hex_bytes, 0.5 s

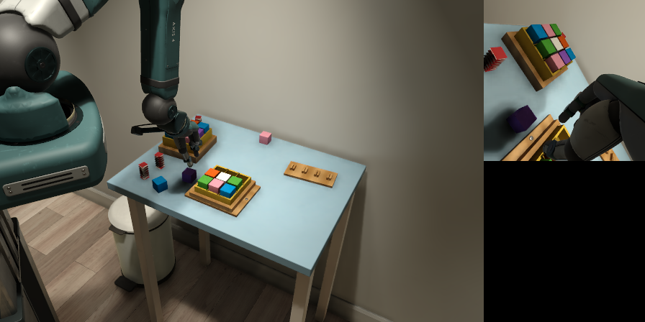R -121 645 902, 18 98 -5, 26 0 96, 18, tips 15 24 125, 15 70 126, 6 43 73. Base. Camera 743, 1 59 81, 100 -2 0

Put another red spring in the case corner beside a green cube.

B0E7DD7A5750691427D1A8008008008007FC7F3800800800800800800
